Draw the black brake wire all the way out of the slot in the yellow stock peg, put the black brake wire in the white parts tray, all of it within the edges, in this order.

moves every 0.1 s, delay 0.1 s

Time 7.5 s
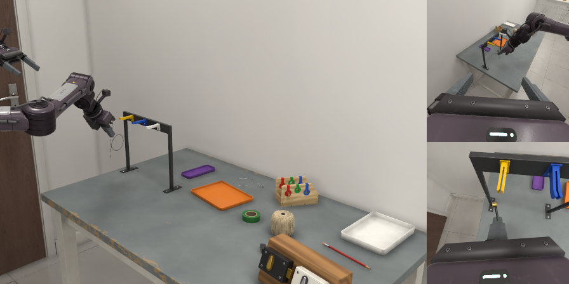C519 R400645700532581549584500446000e370597591 L317587724581555478473502404110e197586723

B499491504
B498486506
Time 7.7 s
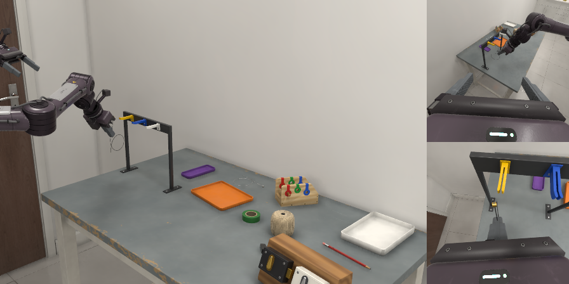C519 R401645700532581550585499447000e371597590 L317587723581555478473502404110e197586721

B498481509
B498476511
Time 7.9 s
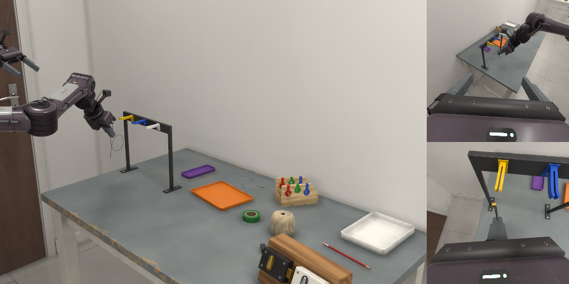C519 R401645698531581550585499447000e372597589 L317587721581555479474502403110e198586719

B497472513
B497468515
